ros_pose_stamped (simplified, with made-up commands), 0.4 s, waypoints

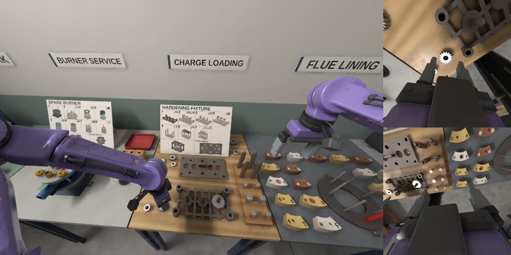R 439 -310 1143, 0 0 -100, 0 -100 0, 94. L 344 140 918, 0 -1 -100, -78 -62 0, 52. Base. Camera 135 7 1485, 77 5 -63, 7 -100 0
right_pose: {position: {x: 0.4395, y: -0.3102, z: 1.1434}, orientation: {x: -1.000, y: -0.001, z: -0.001, w: 0.000}}
right_gripper: {position: 0.0940}
left_pose: {position: {x: 0.3438, y: 0.1402, z: 0.9177}, orientation: {x: 0.900, y: -0.436, z: 0.001, w: 0.003}}
left_gripper: {position: 0.0518}
base: {forward: 0.0000, left: 0.0000, turn_left: 0.000}

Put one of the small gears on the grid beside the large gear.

right_pose: {position: {x: 0.4398, y: -0.3115, z: 1.1429}, orientation: {x: -1.000, y: -0.001, z: -0.001, w: 0.000}}
left_pose: {position: {x: 0.3429, y: 0.1470, z: 0.8649}, orientation: {x: 0.900, y: -0.437, z: 0.000, w: -0.001}}
